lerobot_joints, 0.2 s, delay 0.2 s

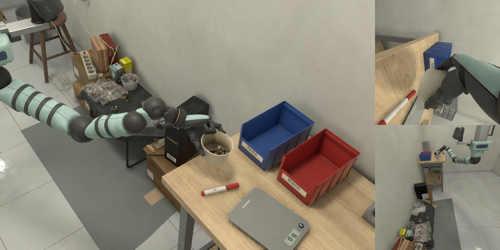R joints 57 71 58 -45 -61 -36, 533 -623 669, 18 -79 -58, 97 22 0, 84, tips 15 -1 125, 25 95 127, 5 99 127, -12 43 56, -28 40 51. Torso joints 9. Base. Camera -79 -1301 1649, 43 57 -70, 83 -55 6
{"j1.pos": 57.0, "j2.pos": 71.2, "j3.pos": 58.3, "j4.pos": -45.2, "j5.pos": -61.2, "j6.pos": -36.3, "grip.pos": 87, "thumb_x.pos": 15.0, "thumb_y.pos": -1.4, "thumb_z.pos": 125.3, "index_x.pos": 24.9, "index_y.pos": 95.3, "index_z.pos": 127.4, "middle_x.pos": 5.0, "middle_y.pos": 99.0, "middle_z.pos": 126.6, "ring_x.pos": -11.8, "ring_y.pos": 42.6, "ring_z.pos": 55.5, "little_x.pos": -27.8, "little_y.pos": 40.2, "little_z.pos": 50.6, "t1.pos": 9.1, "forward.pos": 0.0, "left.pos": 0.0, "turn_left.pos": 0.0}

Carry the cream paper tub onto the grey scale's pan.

{"j1.pos": 56.9, "j2.pos": 71.2, "j3.pos": 58.3, "j4.pos": -45.2, "j5.pos": -61.2, "j6.pos": -36.3, "grip.pos": 72, "thumb_x.pos": 15.6, "thumb_y.pos": 21.6, "thumb_z.pos": 126.3, "index_x.pos": 25.9, "index_y.pos": 90.3, "index_z.pos": 128.4, "middle_x.pos": 4.0, "middle_y.pos": 86.8, "middle_z.pos": 126.5, "ring_x.pos": -11.6, "ring_y.pos": 42.2, "ring_z.pos": 55.9, "little_x.pos": -27.4, "little_y.pos": 39.8, "little_z.pos": 50.8, "t1.pos": 9.2, "forward.pos": 9.3, "left.pos": -114.7, "turn_left.pos": 0.0}
